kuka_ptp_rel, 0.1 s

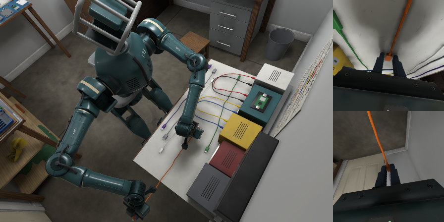R joints 102 70 -123 95 -113 80 -60, 436 -520 35, 0 -46 -89, 100 1 0, 11. L joints 90 -10 -114 67 -87 94 -14, 442 -12 15, 0 46 -89, -100 0 0, 24. Torso joints 342. Base. Camera 673 -354 982, -39 31 -86, 80 58 -15

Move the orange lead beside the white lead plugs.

R: GRIP(0.0)
L: GRIP(0.0)
